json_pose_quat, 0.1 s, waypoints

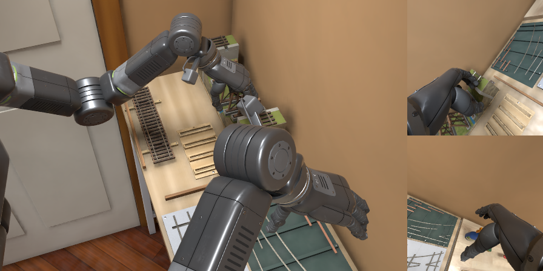R 571 -158 361, 0 0 -100, 100 0 0, 96, tips 15 -12 123, 21 106 124, 4 106 125, -13 107 122, -28 104 102. L 542 270 169, 0 0 -100, -97 23 0, 43, tips 15 -19 124, 23 -78 125, 6 -76 125, -10 -40 66, -21 -39 60. Base. Camera 365 -481 964, 9 64 -76, 99 -15 -1
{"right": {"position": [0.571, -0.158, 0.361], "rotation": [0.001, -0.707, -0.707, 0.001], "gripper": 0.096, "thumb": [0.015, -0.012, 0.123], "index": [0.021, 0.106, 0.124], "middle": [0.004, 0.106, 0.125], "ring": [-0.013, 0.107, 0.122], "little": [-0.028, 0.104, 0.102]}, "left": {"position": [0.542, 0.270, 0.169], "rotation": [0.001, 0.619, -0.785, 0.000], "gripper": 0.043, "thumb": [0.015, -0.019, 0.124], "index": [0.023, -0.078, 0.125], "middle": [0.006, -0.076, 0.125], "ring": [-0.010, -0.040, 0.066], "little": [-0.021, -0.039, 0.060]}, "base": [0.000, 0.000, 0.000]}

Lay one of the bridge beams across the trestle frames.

{"right": {"position": [0.571, -0.158, 0.360]}, "left": {"position": [0.529, 0.252, 0.169], "rotation": [0.003, 0.578, -0.816, 0.002], "gripper": 0.024, "thumb": [0.015, -0.028, 0.124], "index": [0.023, -0.066, 0.125], "middle": [0.006, -0.064, 0.125]}, "base": [-0.001, 0.001, 0.000]}
